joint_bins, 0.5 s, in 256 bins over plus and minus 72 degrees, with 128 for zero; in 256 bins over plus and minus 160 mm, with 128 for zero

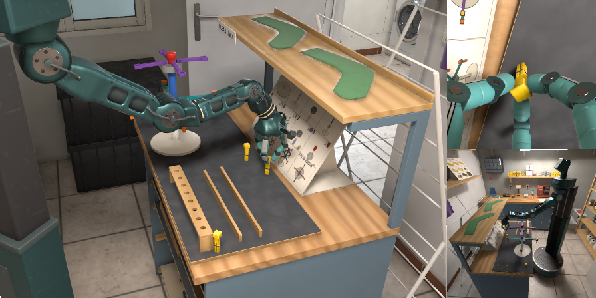R joints 33 48 52 -15 -62 -156, 572 -354 75, 0 0 -100, -58 81 0, 17, tips 0 -17 152, 13 7 152, -16 9 153. Torso joints 727. Base. Camera -600 -793 834, 77 39 -51, 46 -89 1

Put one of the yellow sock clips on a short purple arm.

123 129 143 123 110 134 3 128 128 128 128 128 128 128 128 128 128 128 128 128
